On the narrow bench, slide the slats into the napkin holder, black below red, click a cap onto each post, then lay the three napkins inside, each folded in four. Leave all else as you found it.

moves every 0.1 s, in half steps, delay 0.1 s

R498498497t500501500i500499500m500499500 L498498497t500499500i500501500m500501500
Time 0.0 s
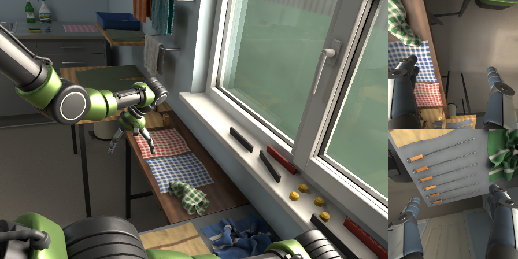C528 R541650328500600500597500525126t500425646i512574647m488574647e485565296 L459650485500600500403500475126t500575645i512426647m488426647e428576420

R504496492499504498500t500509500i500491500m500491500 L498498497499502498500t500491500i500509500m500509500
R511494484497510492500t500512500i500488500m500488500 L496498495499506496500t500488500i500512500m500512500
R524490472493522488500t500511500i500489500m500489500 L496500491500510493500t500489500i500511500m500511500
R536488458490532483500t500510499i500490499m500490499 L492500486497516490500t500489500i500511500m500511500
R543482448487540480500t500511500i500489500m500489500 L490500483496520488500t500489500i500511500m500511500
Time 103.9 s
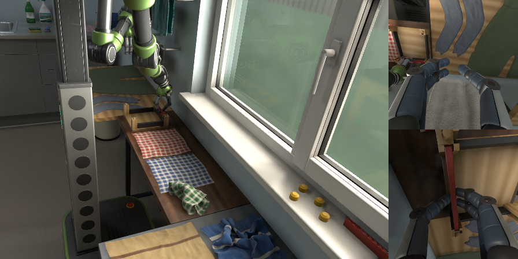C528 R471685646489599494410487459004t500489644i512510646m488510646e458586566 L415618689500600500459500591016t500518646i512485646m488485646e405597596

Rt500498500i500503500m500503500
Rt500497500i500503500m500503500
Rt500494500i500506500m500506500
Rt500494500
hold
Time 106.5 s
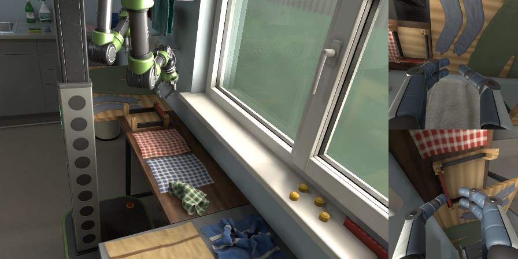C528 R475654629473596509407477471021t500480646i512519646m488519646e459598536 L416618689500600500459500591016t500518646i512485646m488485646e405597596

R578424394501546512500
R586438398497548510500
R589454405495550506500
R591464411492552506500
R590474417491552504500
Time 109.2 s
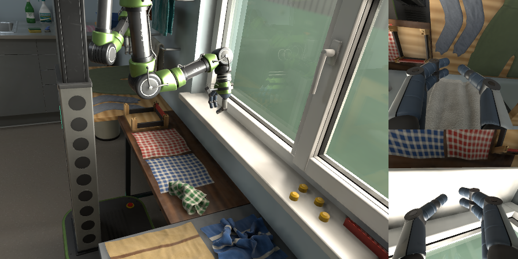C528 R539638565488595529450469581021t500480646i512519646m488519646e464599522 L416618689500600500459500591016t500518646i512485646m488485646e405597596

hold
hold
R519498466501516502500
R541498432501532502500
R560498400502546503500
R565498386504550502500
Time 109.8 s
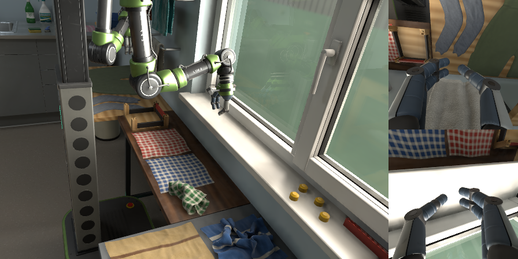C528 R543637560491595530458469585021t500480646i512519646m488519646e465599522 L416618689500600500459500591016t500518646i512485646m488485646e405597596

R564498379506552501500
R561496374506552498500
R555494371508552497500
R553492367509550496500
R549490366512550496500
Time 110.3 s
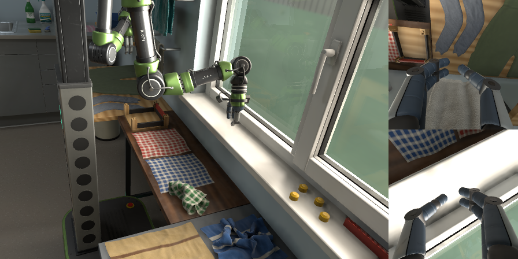C528 R556637537502593536490464593021t500480646i512519646m488519646e469599520 L416618689500600500459500591016t500518646i512485646m488485646e405597596

R548488364514550495500
R545486361514550492500
R545484361514548489500
R543482360516548488500
R541480359516548488500
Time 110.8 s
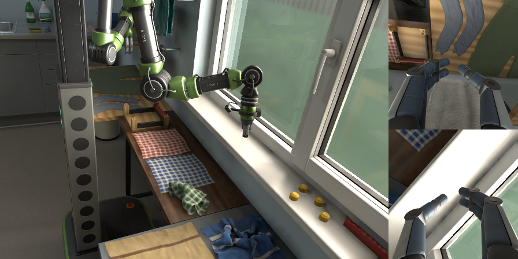C528 R566635510519589542518455587021t500480646i512519646m488519646e475598515 L416617689500600500459500591016t500518646i512485646m488485646e405597596

R543478358516548488500
R545476356516548488500
R546476355516548488500
R547478357514548489500
R549478358513548490500
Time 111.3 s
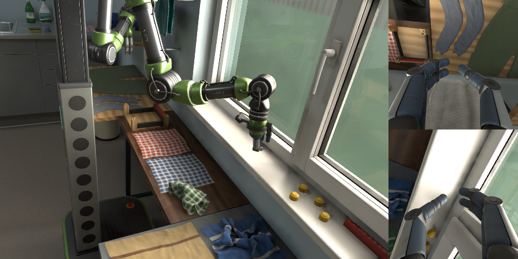C528 R576630482540581543540443571021t500480646i512519646m488519646e483595506 L416617689500600500459500591016t500518646i512485646m488485646e405597596

R550478357512548493500
R551480359513548498500
R553480360512548503500
R548482371510546507500
R543482385509542508500
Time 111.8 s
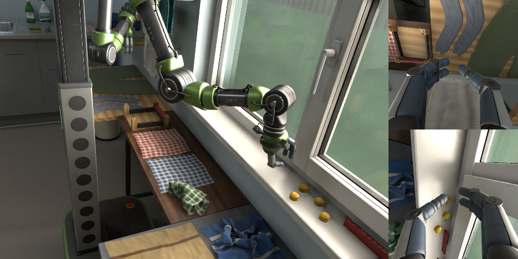C528 R588627454554577535559436549021t500480646i512519646m488519646e495587492 L416617689500600500459500591016t500518646i512485646m488485646e405597596

R531484409504534509500
R522486433504528509500
R511490462
R504492482
hold
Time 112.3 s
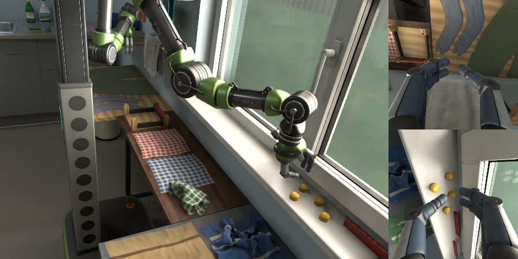C528 R594625439556579527571438533021t500480646i512519646m488519646e506577481 L416617688500600500459500591016t500518646i512485646m488485646e405597596

R499496498
hold
hold
hold
B501494500
B503484500
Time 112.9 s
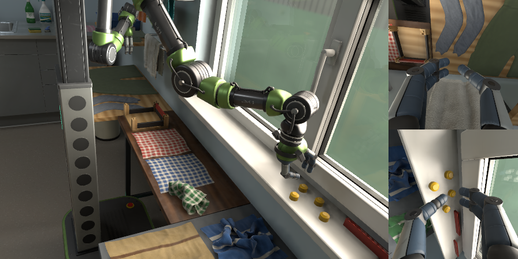C528 R594625438556579526572438533021t500480646i512519646m488519646e506576480 L416617688500600500459500591016t500518646i512485646m488485646e405597596

B505472500
B507461500
B508452499
B510446499
B510444499
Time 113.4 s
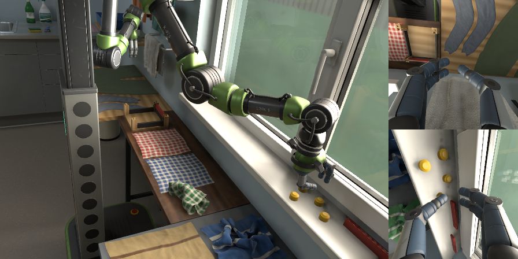C528 R604624423556579526572438533021t500480646i512519646m488519646e515576468 L426618674500600500459500591016t500518646i512485646m488485646e414597583

B510443500
B510445500
B509449500
B508456499
B506465499
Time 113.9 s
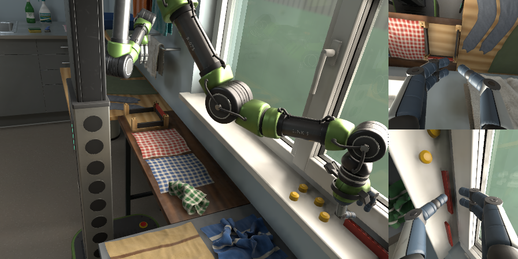C528 R621625399556579526572438533021t500480646i512519646m488519646e531576444 L443617650500600500459500591016t500518646i512485646m488485646e431597560

B505475500
B502487500
hold
hold
hold
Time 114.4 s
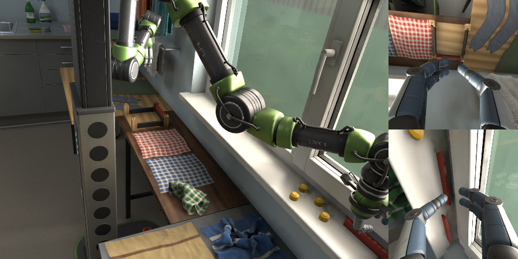C528 R626625391556579526572439533021t500480646i512519646m488519646e537577434 L448617642500600500459500591016t500518646i512485646m488485646e438597550

hold
hold
hold
hold
hold
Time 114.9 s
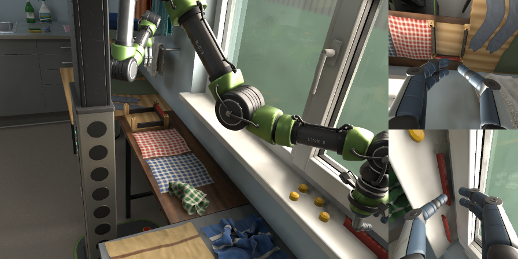C528 R626625391556579526572438533021t500480646i512519646m488519646e538576434 L448617642500600500459500591016t500518646i512485646m488485646e437597550

hold
hold
hold
hold
hold
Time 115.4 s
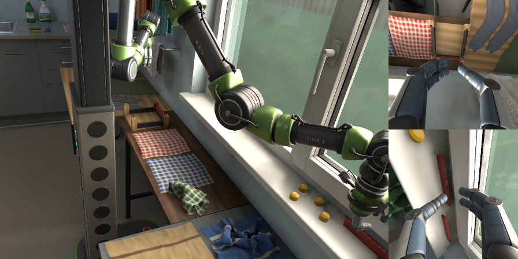C528 R625625391556579526572438533021t500480646i512519646m488519646e538576434 L448618643500600500459500591016t500518646i512485646m488485646e437597550

R497500500 L497502500
R497508502e500512500 L497512502e500512500
R497526502e500530500 L497530502e500530500
R497544502e500546500 L497548502e500546500
R497558502e500554500 L497560502e499554498
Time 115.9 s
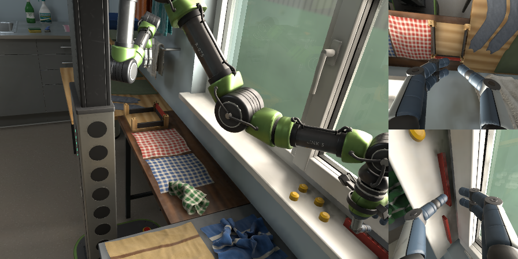C528 R625627391556579526572438533021t500480646i512519646m488519646e538577434 L448620642500600500459500591016t500518646i512485646m488485646e437598550

R498560501e500556500 L498562501e499556496
R497554500e500556500 L497556500e500556500
R497538500e500548500 L497540500e500550503
L496522501
hold
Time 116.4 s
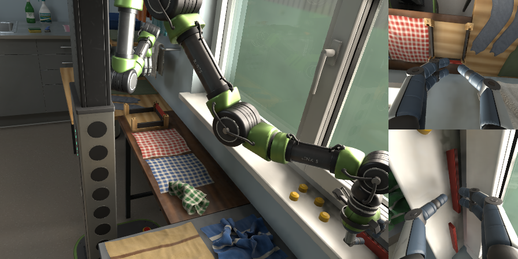C528 R625638391556579526572438533021t500480646i512519646m488519646e538588434 L448631642500600500459500591016t500518646i512485646m488485646e437609550

hold
hold
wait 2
R501500504
R505502506
R508504507
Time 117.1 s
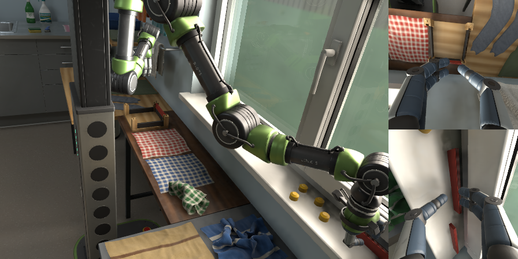C528 R626639391556579526572438533021t500480646i512519646m488519646e538590434 L448631642500600500459500591016t500518646i512485646m488485646e437611550

R509506508
R509506508
R509506508
R508506507
R508508507
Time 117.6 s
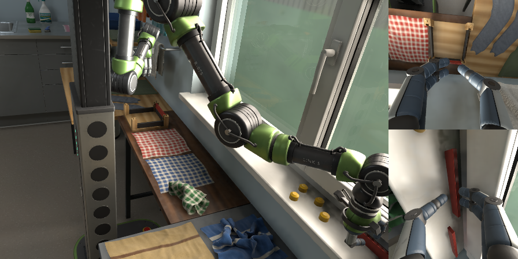C528 R628640393556579526572438533021t500480646i512519646m488519646e539589434 L448631642500600500459500591016t500518646i512485646m488485646e437611550

R508508507
R508508507
R508506507
R505510506
R502510506
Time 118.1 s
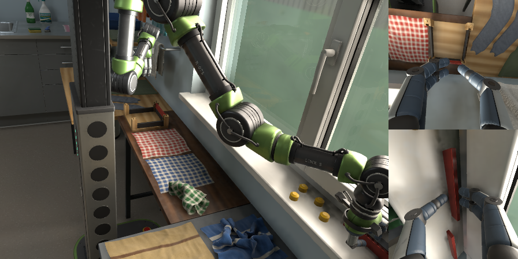C528 R630642394556579526572438533021t500480646i512519646m488519646e540588435 L448631642500600500459500591016t500518646i512485646m488485646e437611550

R500510503
R498508501
R497506500
R497504500
R496504501
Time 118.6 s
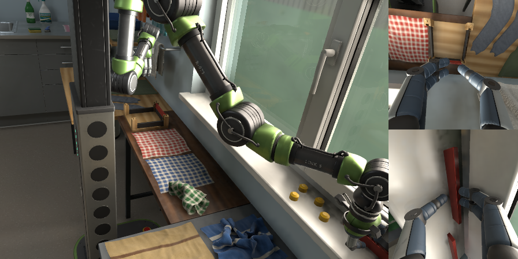C528 R630644394556579526572438533021t500480646i512519646m488519646e541588435 L448631642500600500459500591016t500518646i512485646m488485646e437611550

hold
R497504502
Rm500500501
hold
R498498501
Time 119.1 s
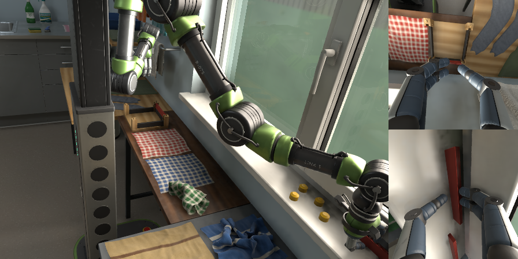C528 R630645394556579526572438533023t500480646i512520646m488520647e541588435 L448631643500600500459500591016t500518646i512485646m488485646e437611550

Ri500499500
hold
Rm500498500
Ri500498501
hold
Ri500498500m500498499
R495500504
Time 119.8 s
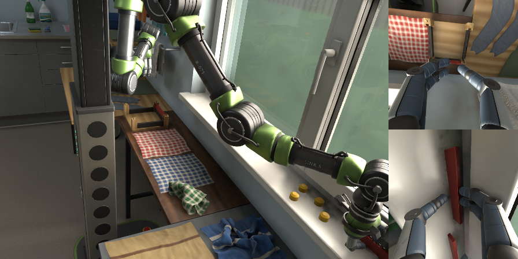C528 R630645394556579526572438533022t500480646i512520647m488519647e541588435 L448631642500600500459500591016t500518646i512485646m488485646e437611550

R493500508
R488500511
R486500515
R486500518
R484500519i500499499m500499500
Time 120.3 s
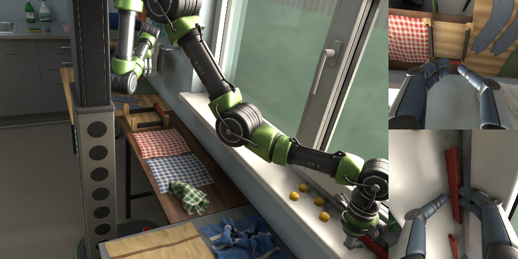C528 R629645395556579526572438533021t500480646i512519647m488519646e540589436 L448631642500600500459500591016t500518646i512485646m488485646e437611550

R483500520
R483500520
R483500520
R486500518
R490500513
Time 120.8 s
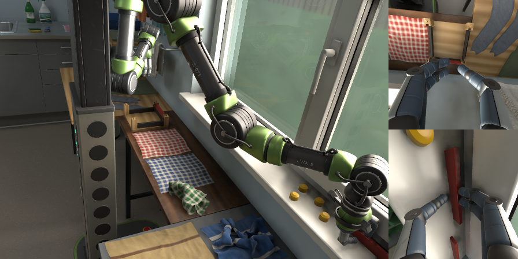C528 R627645399556579526572438533021t500480646i512519646m488519646e537593438 L448631642500600500459500591016t500518646i512485646m488485646e437611550

hold
Rm500499500
Rm500499500
Rm500499500
Rm500500501
R495500504m500500501
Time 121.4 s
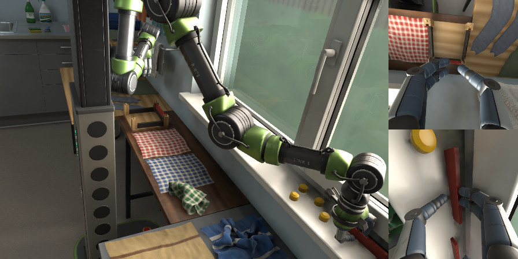C528 R626645400556579526572438533021t500480646i512519646m488519647e536594439 L448631642500600500459500591016t500518646i512485646m488485646e437611550

R494500505i500500501m500499500
R492500509m500499500
R488500514m500499499
R486500515
R485500516
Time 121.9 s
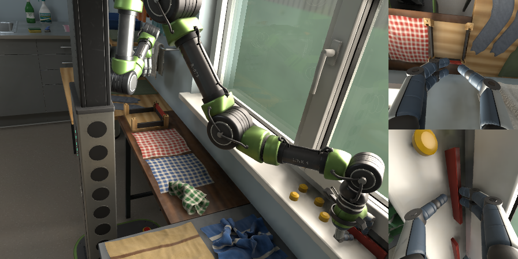C528 R625645401556579526572438533022t500480646i512520647m488520647e535595440 L448631642500600500459500591016t500518646i512485646m488485646e437611550

R485500516
R485500516i500498499
R486500515
Rm500498499
hold
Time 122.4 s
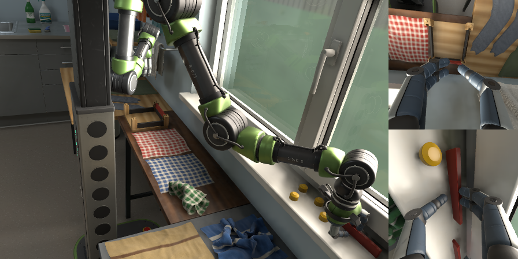C528 R623645404556579526572438533022t500480646i512519647m488520647e532597442 L448631643500600500459500591016t500518646i512485646m488485646e437611550

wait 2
R497498502m500499500
R498494501
R500490503
R506490505497500502500m500499501
R510492507496500505500
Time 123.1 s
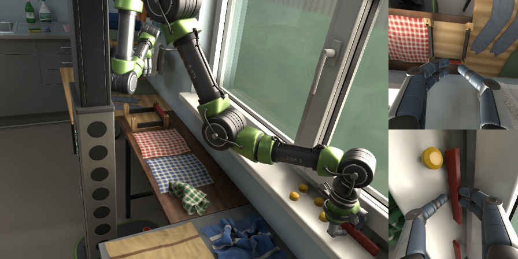C528 R622645404556579526572438533021t500480646i512519646m488519646e532597443 L448631642500600500459500591016t500518646i512485646m488485646e437611550

R509496506i500501500m500500501
R504502502m500501500
R498504501
R498504501
hold
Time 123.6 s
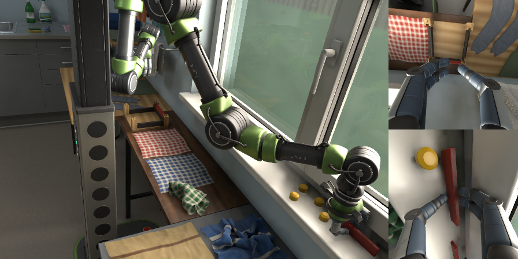C528 R624644405554581525573441533022t500480646i512519646m488519647e534596443 L448631643500600500459500591016t500518646i512485646m488485646e437611550

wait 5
R496496501
hold
hold
R497498502
R497498502
hold
hold
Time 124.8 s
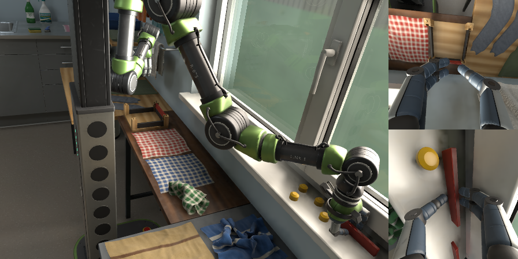C528 R624645405554580525573441533022t500480646i512519646m488519647e534596443 L448631642500600500459500591016t500518646i512485646m488485646e437611550

R496498501t500505500i500496500m500495500
R496500501i500495500
R494502499t500505500m500494500
R494502499t500505500i500495500m500494500
R494502499t500505500i500495500m500494500
R494502499t500505500i500495500m500494500
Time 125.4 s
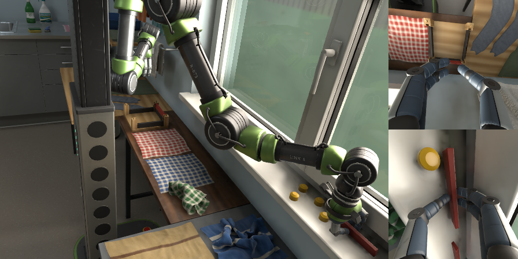C528 R624645405554580525573441533011t500486646i512514646m488513647e533597443 L448631642500600500459500591016t500518646i512485646m488485646e437611550

Rt500500499i500498500m500499499
R496502501t500512494i500492496m500490495
Rt500523487i500483492m500482491
Rt500531481i500477488m500475487
hold
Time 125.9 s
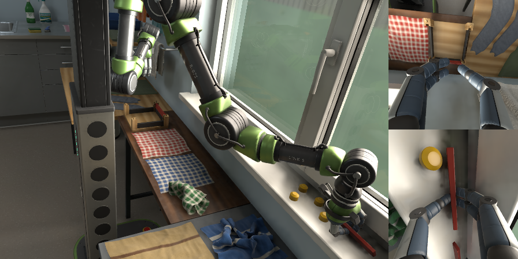C528 R623646405554580525573441533005t500489645i512511646m488510646e533597443 L448631642500600500459500591016t500518646i512485646m488485646e437611550

Rt500528483i500477488
hold
hold
R494474499
R489450498
R481428494497504492500
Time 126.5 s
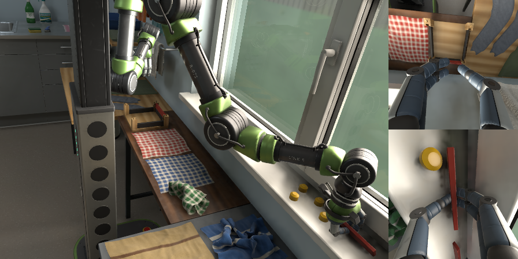C528 R623645405554581525573441533003t500490644i512511646m488510646e533597443 L448631642500600500459500591016t500518646i512485646m488485646e437611550

R468420494496512485500
R455428504495520474500
R443440521495524466500
R431454555495526464500
R421462585498526464500
